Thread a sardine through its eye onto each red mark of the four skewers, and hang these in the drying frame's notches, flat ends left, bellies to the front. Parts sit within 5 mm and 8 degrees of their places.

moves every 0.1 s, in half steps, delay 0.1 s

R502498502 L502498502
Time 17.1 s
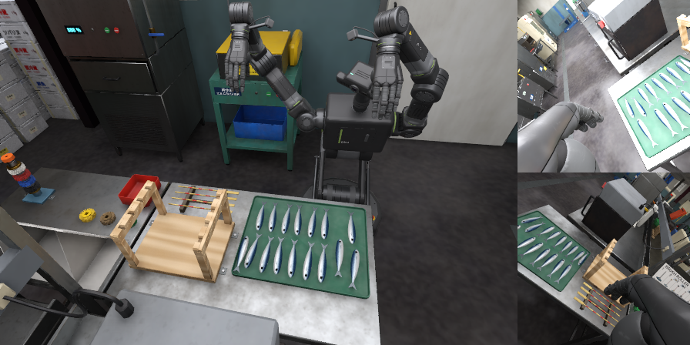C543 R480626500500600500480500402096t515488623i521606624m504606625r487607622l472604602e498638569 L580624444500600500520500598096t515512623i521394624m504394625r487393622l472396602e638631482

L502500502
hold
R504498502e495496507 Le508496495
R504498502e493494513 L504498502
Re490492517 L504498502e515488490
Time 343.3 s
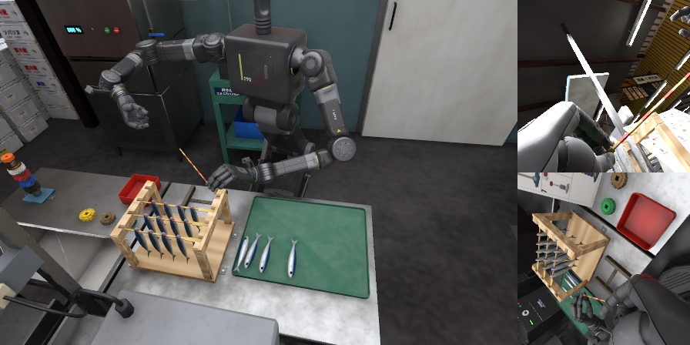C543 R388646480588495453486592464016t515525624i515569626m506543574r490540566l479539559e370626588 L446686434412524459521597511000t515461624i520446626m504449625r488452621l473451609e569680463

L500446502492554515500
L502444502491554513500
L502442502491554511500
L502440502491556509500
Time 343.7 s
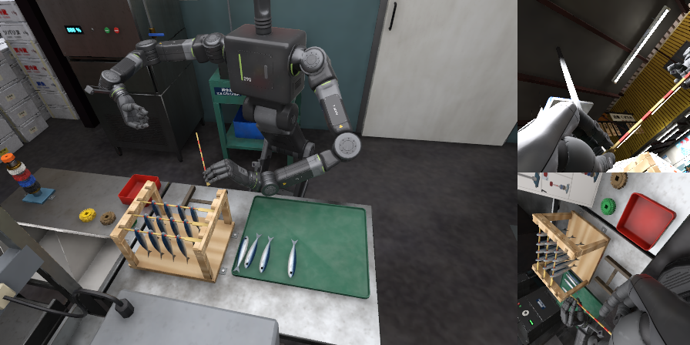C543 R388646480588495453486592464016t515525624i515569626m506543574r490540566l479539559e370626588 L445675436401513492513599498000t515461624i520446626m503449625r487452621l473451609e565666449

L502438502492556505500t499485494i500512495m501504498r500501500
L502436502492556503500
L502436504492554503500e447438459
L504434504490554503500i499510496
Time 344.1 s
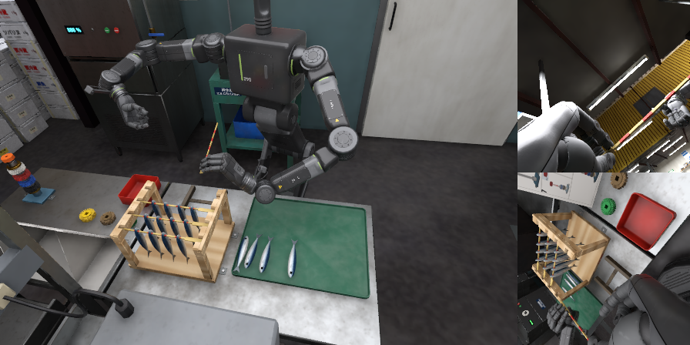C543 R388646480588495453486592464016t515525624i515569626m506543574r490540566l479539559e370626588 L445663437405509529506599488000t515461624i521447626m504449625r487451622l473451609e557654440

L505432506490554501500r501503499
L505432506490554499500
L503432508490554497500t499483494
L503438508492548497500t499484494
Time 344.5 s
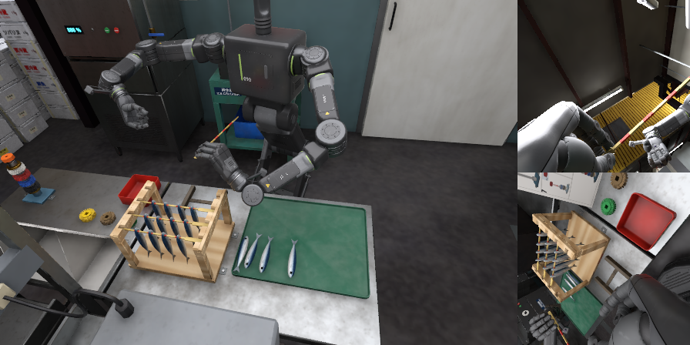C543 R388646480588495453486592464016t515525624i515569626m506543574r490540566l479539559e370626588 L446651439422512561499598480000t515461624i521447626m504449625r488452622l473451609e543644436

L503446508492538497500t500483493
L505460508494528499500t499484494
L505472506496520498500
L504484504
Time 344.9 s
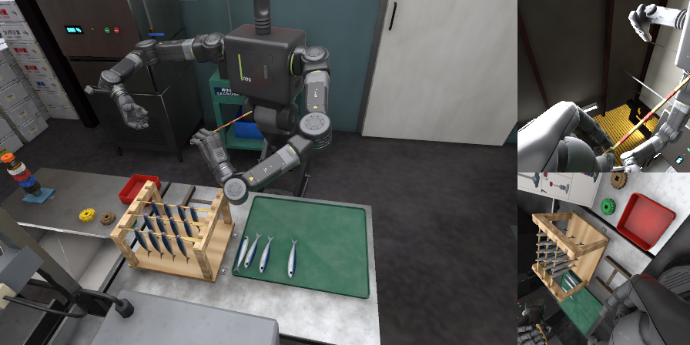C543 R388646480588495453486592464016t515525624i515569626m506543574r490540566l479539559e370626589 L447641441439517578496597475000t515461624i521447626m504449625r488452622l473451609e534638435

L504492502500504500500
hold
hold
hold
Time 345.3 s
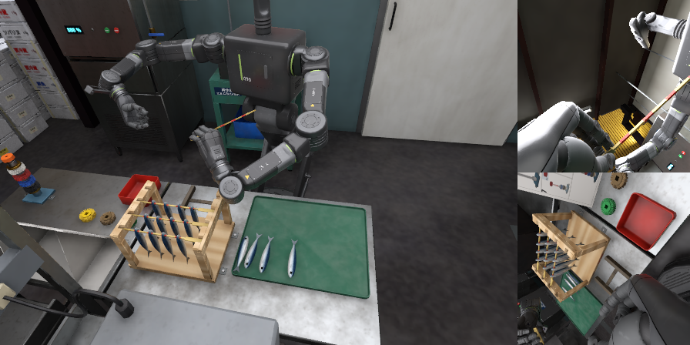C543 R388646480588495453486592464016t515525624i515569626m506543574r490540566l479539559e370626589 L447640441442517580495597475000t515461624i521447626m504449625r488452622l473451609e533638435

hold
hold
L504498504
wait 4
L502498502e498512502
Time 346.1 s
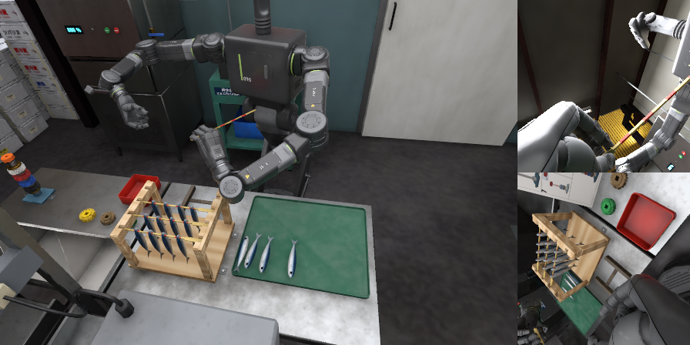C543 R388646480588495453486592464016t515525624i515569626m506543574r490540566l479539559e370626589 L447640442442517580495597475000t515461624i521447626m504449625r488452622l473451609e533638435

Le503530508
Le499542510
Le497544512
Le493542513
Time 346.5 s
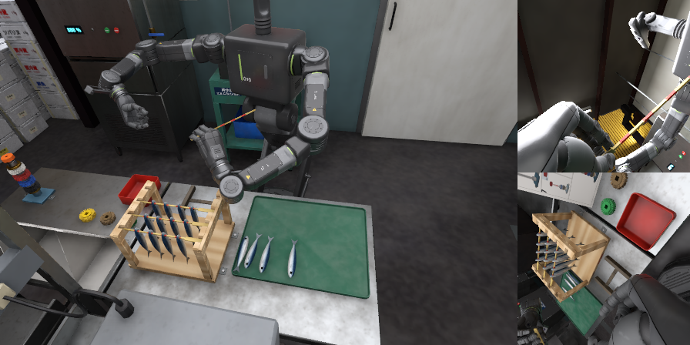C543 R388646480588495453486592464016t515525624i515569626m506543574r490540566l479539559e370626589 L447640442442518580495597475000t515461624i521447626m504449625r488452622l473451609e534645437

Le492544517
Le488542517
Le486540518
Le484540520
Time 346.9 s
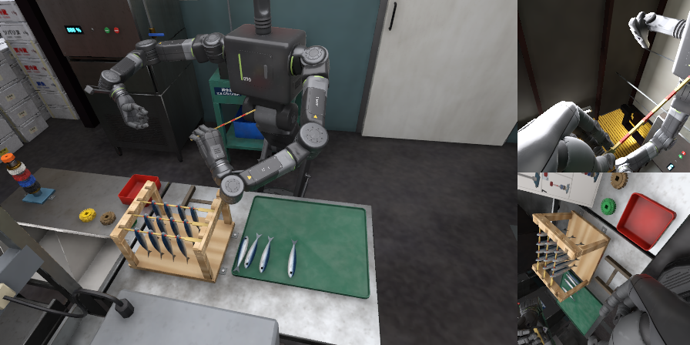C543 R388646480588495453486592464016t515525624i515569626m506543574r490540566l479539559e370626589 L447640442442518580495597475000t515461624i521447626m504449625r488452622l473451609e532653440

Le480538520
Le478534522
Le474532523
Le473532525
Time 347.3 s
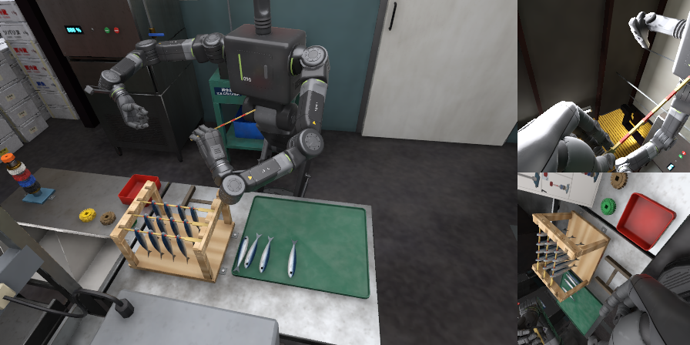C543 R388646480588495453486592464016t515525624i515569626m506543574r490540566l479539559e370626589 L447640442442518580495597475000t515461624i521447626m504449625r488452622l473451609e528660445

Le471530525
Le467526526
Lt500484494i500509496r500503498e465522526
Le465518526
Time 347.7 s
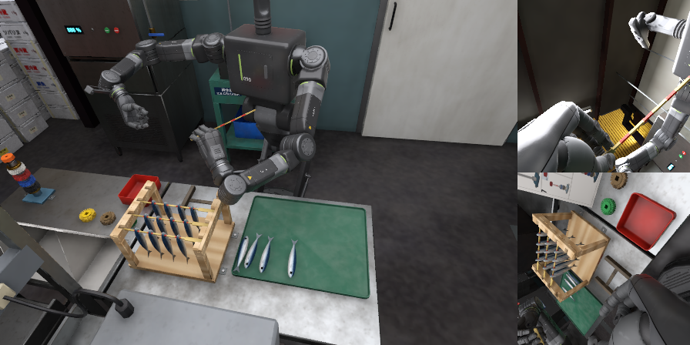C543 R388646480588495453486592464016t515525624i515569626m506543574r490540566l479539559e370626588 L447640442442518580495597475000t515461624i521447626m504449625r487452622l473451609e522666450

hold
hold
hold
hold
B500505502
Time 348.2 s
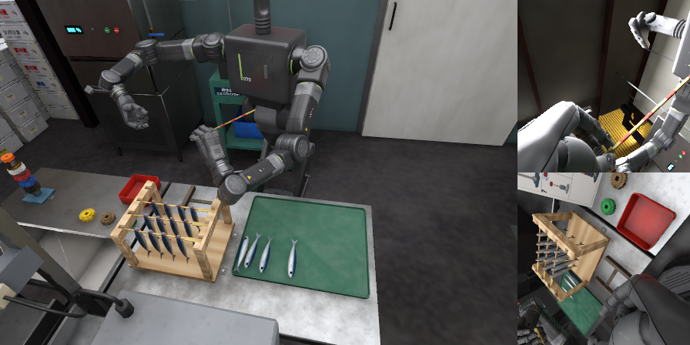C543 R388646480588495453486592464016t515525624i515569626m506543574r490540566l479539559e370626588 L447640442442518580495597475000t515461624i522447625m504449625r487452621l473451609e520667452

B499513504
B498522507
B497530510
B497537513
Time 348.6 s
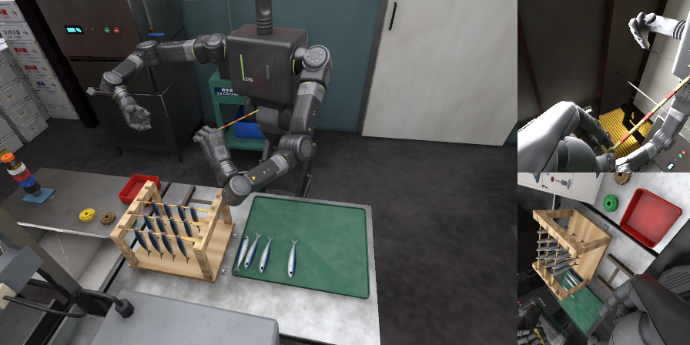C543 R394646475589495454487592464016t515525624i515569626m506543574r490540566l479539559e377626582 L454640438441518579496597475000t515461624i522447625m504449625r487452621l473451609e530667449

B496545515
B496551517
B495555519
B494560521
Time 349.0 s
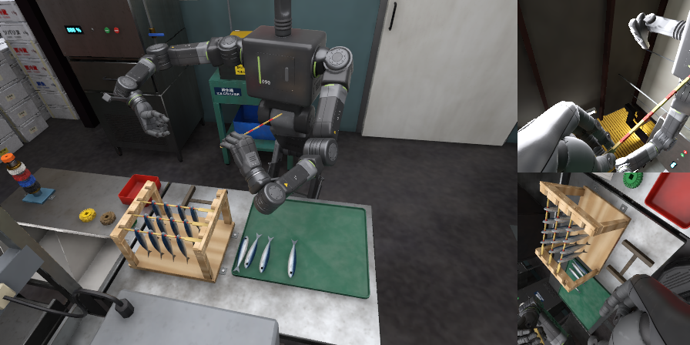C543 R417646462591495459488592463016t515525624i515569626m506543574r490540566l479539559e395626567 L479640427437517576497597475000t515461624i522447625m504449625r487452621l473451609e554667441

B494564522
B494567523
B494570524
B493569524
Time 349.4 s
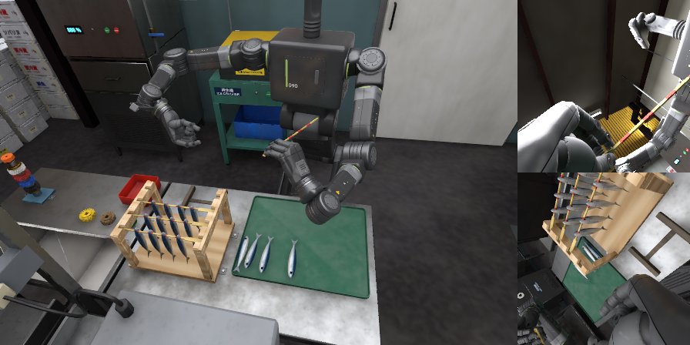C543 R449646445594495465491592463016t515525624i515569626m506543574r490540566l479539559e420626547 L512640415432518571499597475000t515461624i522447625m504449625r487452621l473451609e588667434

B493569523
B494568523
B494565522
B494561521
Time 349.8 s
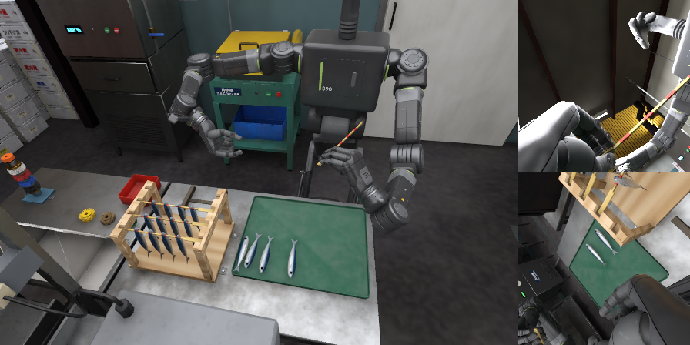C543 R483646429596495472493592462016t515525624i515569626m506543574r490540566l479539559e446626530 L549640404427517566500597475000t515461624i522447625m504449625r487452621l473451609e622667428

B495558520
B496551517
B496544515
B497538513
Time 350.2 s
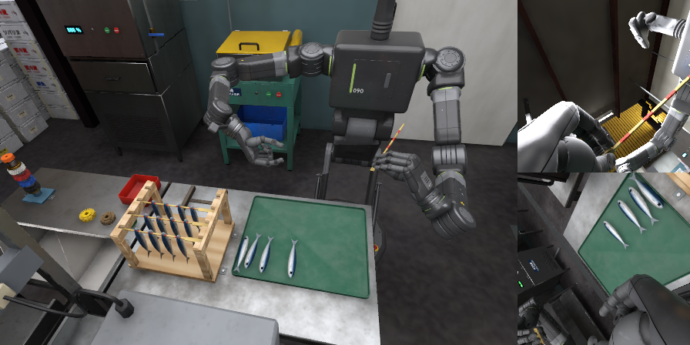C543 R512646418597495477495592462016t515525624i515569626m506543574r490540566l479539559e468626518 L579640397424517562502597475000t515461624i522447625m504449625r487452621l473451609e649667425

B497530510
B498523508
B499514505
hold
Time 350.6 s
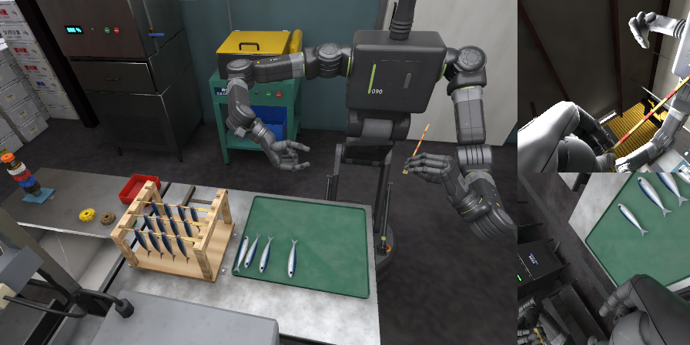C543 R527646414598495480496592462016t515525624i515569626m506543574r490540566l479539559e478626512 L595640394422517560502597475000t515461624i522447625m504449625r487452621l473451609e661667425

hold
hold
hold
hold
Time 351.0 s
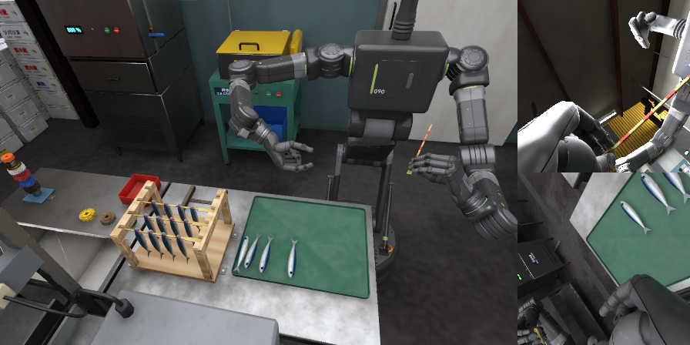C543 R526646414598495480497592462016t515525624i515569626m506543574r490540566l479539559e478626513 L594640394422518560503597475000t515461624i522447625m504449625r487452621l473451609e661667424

hold
hold
hold
hold
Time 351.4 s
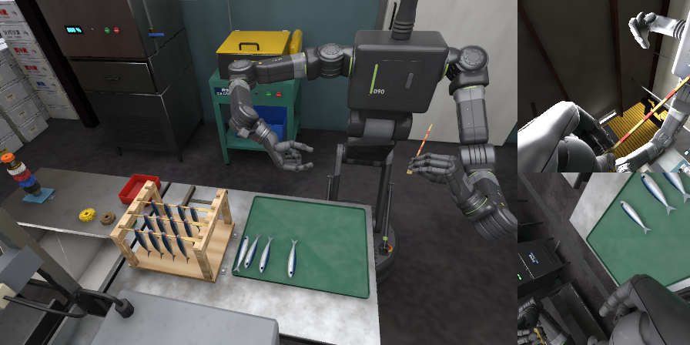C543 R527646413598495480497592462016t515525624i515569626m506543574r490540566l479539559e478626512 L595640394422517560502597475000t515461624i522447625m504449625r487452621l473451609e661667424

R498504498501502506500
R493512493503504512500
R484528482507508523500
R473544473510514533500
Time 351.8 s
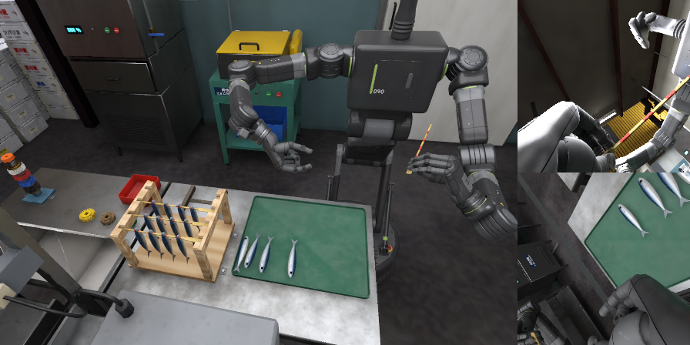C543 R525648412598501478491592463016t515525624i515569626m506543574r490540566l479539559e479626511 L594640394422518560503597475000t515461624i522447625m504449625r487452621l473451609e661667424

R464558466513518543500
R457568460516522551500
R457574458516524555500
R457576456514524555500 L504498502
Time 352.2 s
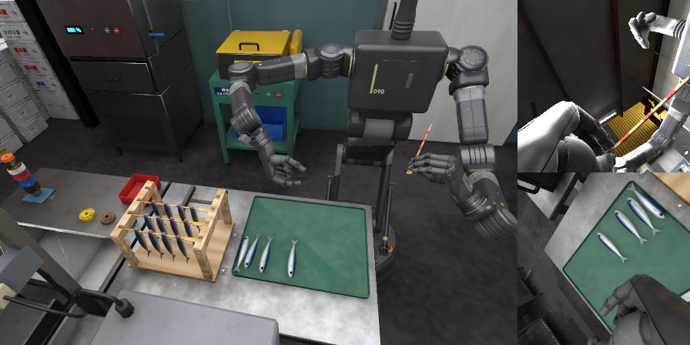C543 R517662405590531468460588475016t515525624i515569626m506543574r490540566l479539559e479625505 L595640394422518560503597475000t515461624i522447625m504449625r487452621l473451609e661667424

R459576456514524555500
R459576460514524555500
R462576462512526557500e519500436
R464576464510526557500e525502429
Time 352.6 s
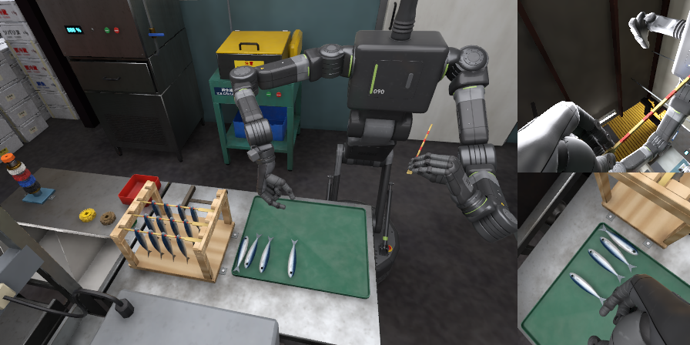C543 R507679396566564461428569492016t515525624i515569626m506543574r490540566l479539559e482626494 L595640394422518560503597475000t515461624i522447625m504449625r487452621l473451609e661667424

R466576465510526557500
R469578469508528555500 Li498509497r501504498
R471578473508528555500 L502498504
R473576477506526556500 L503498506502498500500e512504501
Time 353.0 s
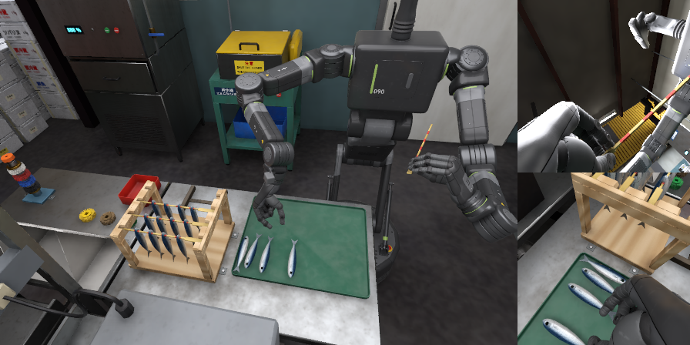C543 R498695389530586458408537511016t515525624i515569626m506543574r490540566l479539559e488629479 L595640394422518560503597475000t515461624i522446626m504449625r487453621l473451609e661667425

R478566482503524550500 L501498510504496498500e521510504
R483556488503520542500 L503498514506496495500e525512507
R489540495501514532500 L503496514506496497500e521510506
R496524498500510520500 L503498510504498498500e516504502
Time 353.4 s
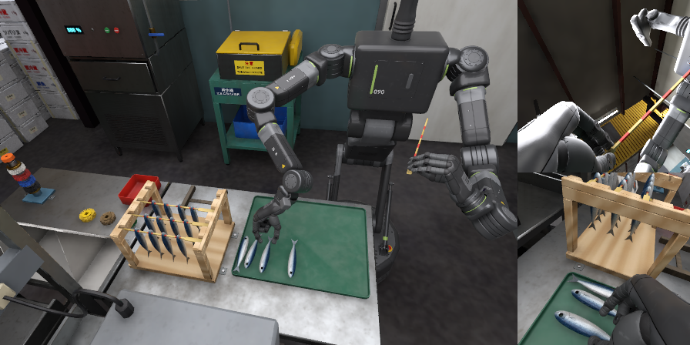C543 R492708385495591459404507525016t515525624i515569626m506543574r490540566l479539559e497635467 L595640395421517559505597478000t515461624i521446626m504450625r487454621l473451609e666669426

R498512500499506510500
R500502500500502504500
hold
hold
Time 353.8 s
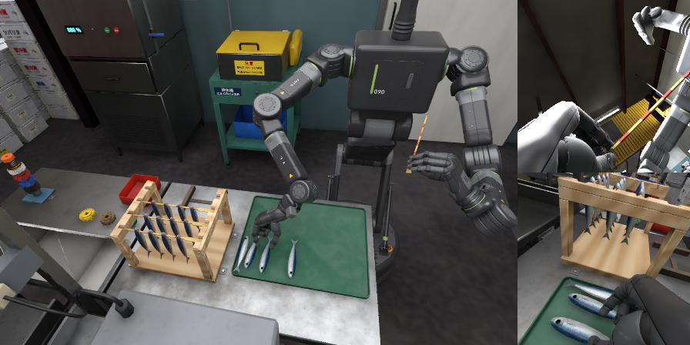C543 R491711385488591459404500529016t515525624i515569626m506543574r490540566l479539559e499637466 L595640396421517558506598479000t515461624i521446626m504450625r487454621l473451609e667669426

R504506502
R508516499500498500500
R508528499 Lt499484494i499510496m501504498r501502499
R508534499
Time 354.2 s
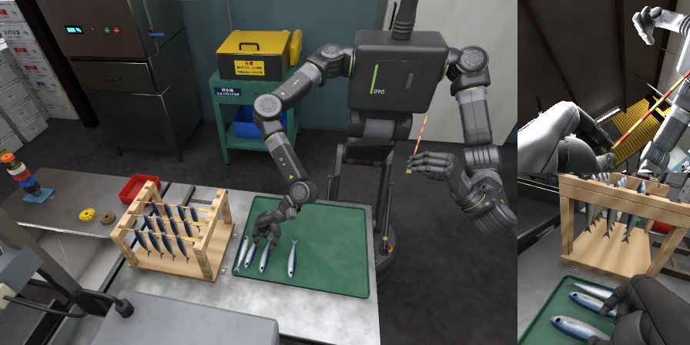C543 R492713385488591460404500528016t515525624i515569626m506543574r490540566l479539559e500639465 L595640396421517558506598479000t515461624i521446626m504450625r487454621l473451609e667669426

R504530502
R502520502t500502500i500496499e509506493
Rt500504501i500494500
hold
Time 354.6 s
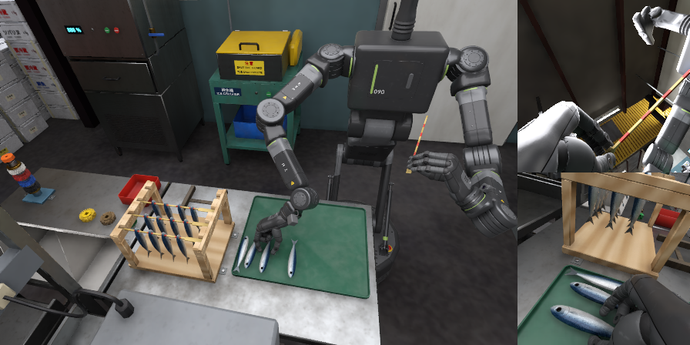C543 R492719384488591460404500528015t516526624i515568625m506543574r490540566l479539559e502641464 L595640396421517558506598479000t515461624i520446626m505450625r488453621l473451609e667669426

R502500502t499504500i500496500
Rt499506500i500494500 L500498500
Rt499506500i500494500
Rt500505498i501495498
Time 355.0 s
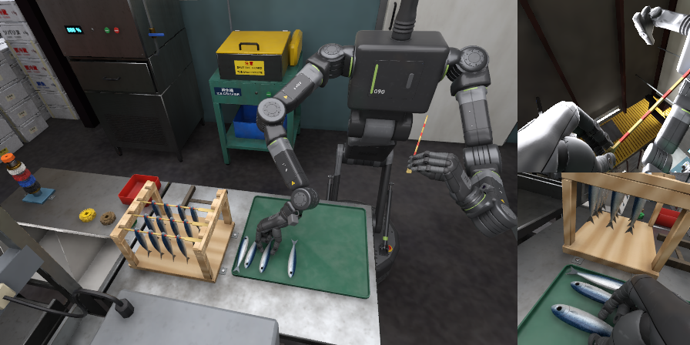C543 R493718384488591459404500528010t516529625i515563626m506544574r490540566l479539559e502640464 L595640396421517558506598479000t515461624i520446626m505450625r488453621l473451609e667669426

Rt501514495i502487495m500500498r500500498l500501499
Rt502522492i504480492m500500497r500500497l500500497
Rt502524492i504479492l501500497
Rt501523492m500500497r500500497l501501497
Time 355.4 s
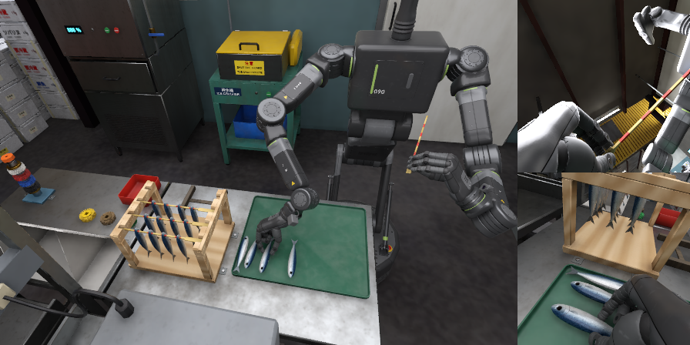C543 R493719384489591459404500528007t516530624i517561625m506544572r490540564l479539557e502641464 L595640396421517558506598479000t515461624i520446626m505450625r488453621l473451609e667669426

R500494504i502479491m500500497r500500497l501501497 Li500510496m500503498r500501499
R502486504500498500500m500500497
R511472505500496496500t502519494i500482493m500500497r500500497l500500498
R521462508501492490500t503512497i501489496m500500497l500500498
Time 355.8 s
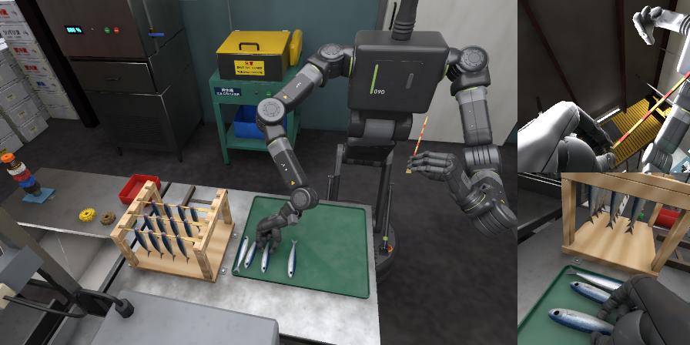C543 R493717385489591459404500527006t514531624i516561625m506544569r491540561l479540554e501639465 L594640396421517558506598479000t515461624i521446626m504449625r487453621l473451609e667669426

R540454518504484477500t503510497i501491497m500500497r499500497
R559452526505476467500m500500497l500501498
R576454534506470459500t502512497i501489497m500500497r500501498
R589456541505466455500t501514496i502487496e461472548
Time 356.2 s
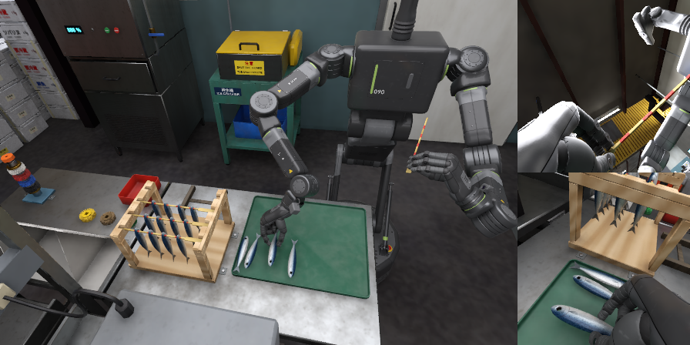C543 R502709388509592461403516516007t516530624i516561625m506544565r490540558l479540552e493634472 L595640396421517558506598479000t515461624i521446626m504449625r487452621l473451609e667669426

R595456546505464453500t501516495i502484494m500501498l500501499e463472550
R598456550503462451500t501518494i503482493r500501499
R600454552503462449500t501520493i503480492
R603454555503460449500t502522492i504479491r499501499
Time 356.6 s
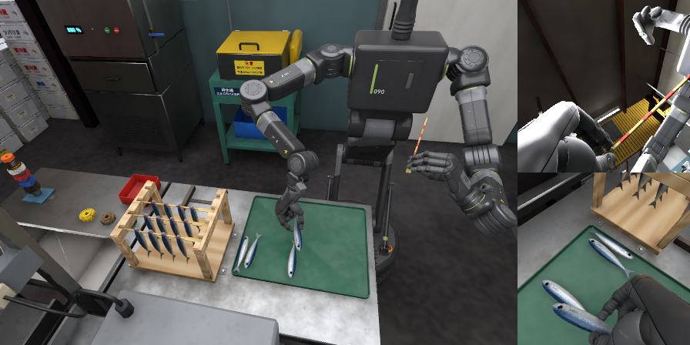C543 R522701397546584470411546493007t516531624i515561625m506545563r490542557l479541551e487630483 L595640396421517558506598479000t515461624i521446626m504449625r487452621l473451609e667669426

R603454559503462451500r499501499
R605454561501462452500
R603454561499462452500t501522492
R603454563499460450500
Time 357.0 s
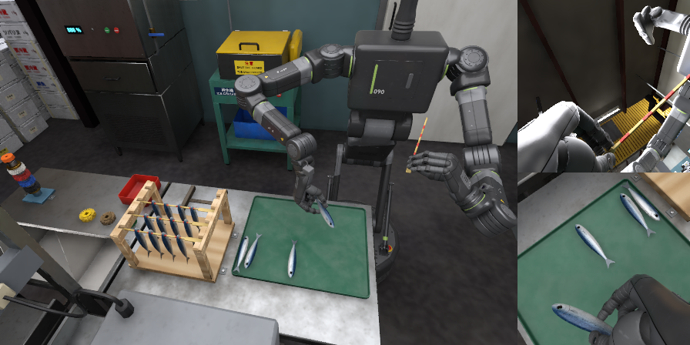C543 R543691409576564486435571474007t517531624i516561625m506545563r490542556l478542551e484630490 L594640396421517558506598479000t515461624i521446626m504449625r487452621l473451609e667669426

R604454565499462450500
R604452567499462452500e497510512
R604452567499464452500
R602452567499464452500
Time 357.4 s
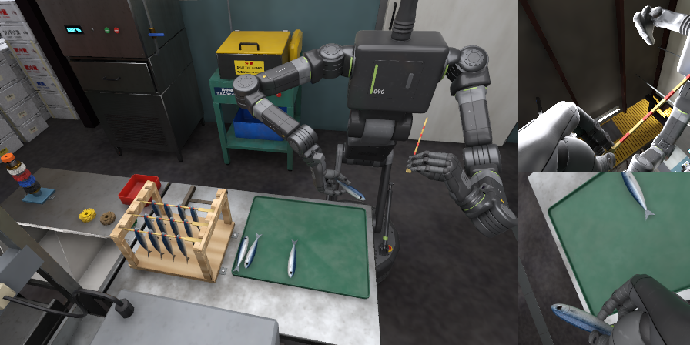C543 R564681422593536507470587460007t516531624i516561625m506545563r490542556l478542551e483633494 L594640396421518558506598479000t515461624i521446626m504449625r487452621l473451609e667669426

R600452570499464450500
R600452572496462448500
R599452574496464448500
R597452574496466448500
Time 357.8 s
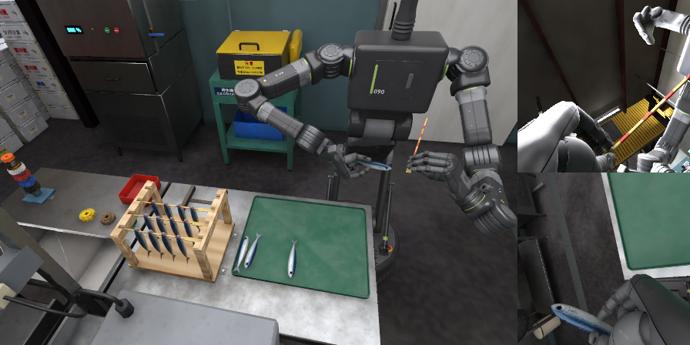C543 R584671436595504530510589456007t516531624i516561625m506545563r490542556l478542551e485640492 L594640396421517558506598479000t515461624i521446626m504449625r487452621l473451609e667669426

R595450576498466448500
R593450574499466450500
R584452565497470454500e539560470
R570454549498476462500
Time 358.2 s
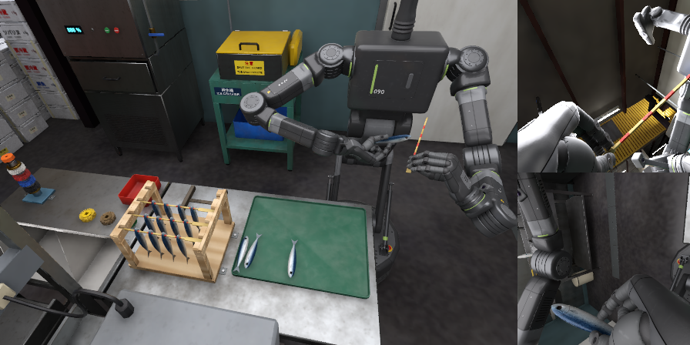C543 R602660451582474552549578461007t516531624i516561625m506545563r490542556l478542551e491653487 L595640396421517558506598479000t515461624i521446626m504449625r487452621l473451609e667669426

R555456524499484472500
R541460504498490482500t501515496i502485495r500501500
R527466487499496492500t501509497i501491497
R518472482
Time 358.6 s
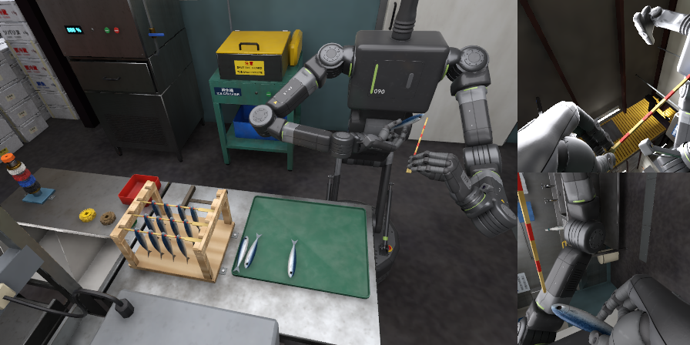C543 R612652455570461560566567466007t516531624i516561625m506545563r490543556l478542551e498658480 L595640396421517558506598479000t515461624i521446626m504449625r487452621l473451609e667669426

R510480483t501510497 Lt498484494r501501500
R507486489i501490497
hold
hold
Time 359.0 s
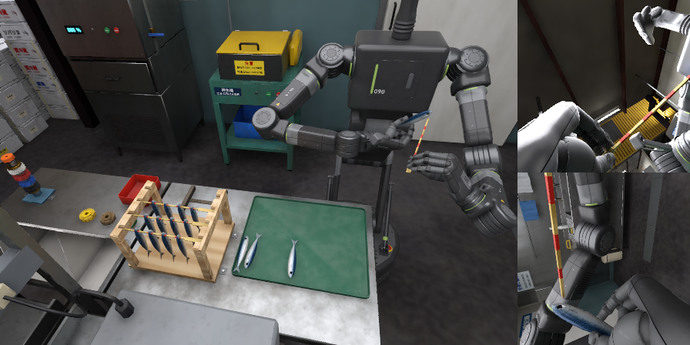C543 R613648452570461560566567466008t516530624i516562625m506545563r490543556l478542551e499657477 L595640396421517558506598479000t515461624i521447626m504449625r488452622l473451609e667669426

hold
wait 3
R498500502
hold
hold
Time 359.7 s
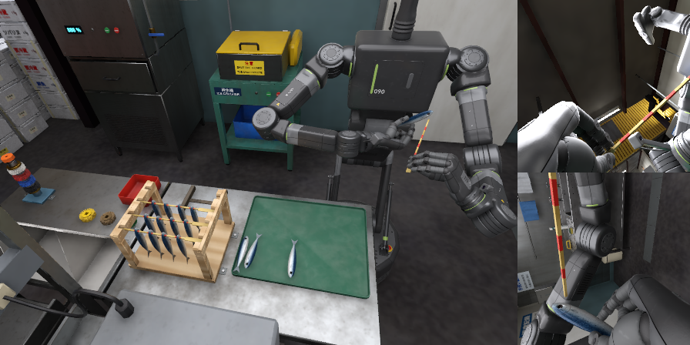C543 R613648452570461560566567466008t516530624i515562625m506545563r490543556l478542551e499657478 L595640396421517558506598479000t515461624i521447626m504449625r488451622l473451609e667669426

hold
R504502498
R506506495 Lt499484494m500504499r500503498
R507508493t500510498
